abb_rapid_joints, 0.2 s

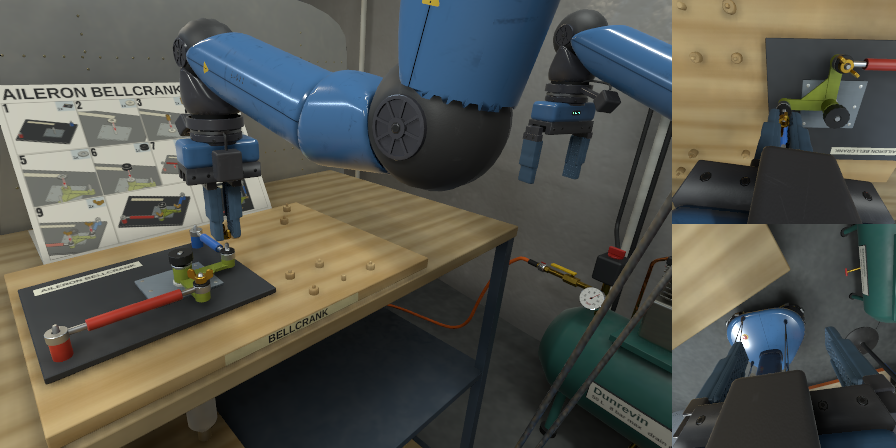R joints -3 -1 114 0 -113 4, 417 -195 132, 0 0 -100, 0 -100 0, 94. L joints 24 5 100 0 -105 167, 430 372 93, 0 0 -100, -20 98 0, 13. Torso joints 815. Camera -108 415 308, 87 -33 -37, -35 -94 2
T_ROB_R: MoveAbsJ [-3.5,-1.0,113.8,0.0,-112.8,3.5], vmax, fine, tool0;
T_ROB_R: g_MoveTo 94.0;
T_ROB_L: MoveAbsJ [24.1,4.8,100.0,0.0,-105.0,167.2], vmax, fine, tool0;
T_ROB_L: g_MoveTo 12.9;
Set_torso [815.3];

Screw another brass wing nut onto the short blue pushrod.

T_ROB_R: MoveAbsJ [-3.5,-1.1,113.9,0.0,-112.8,3.5], vmax, fine, tool0;
T_ROB_L: MoveAbsJ [24.2,4.4,99.3,0.0,-103.8,167.1], vmax, fine, tool0;
T_ROB_L: g_MoveTo 0.2;
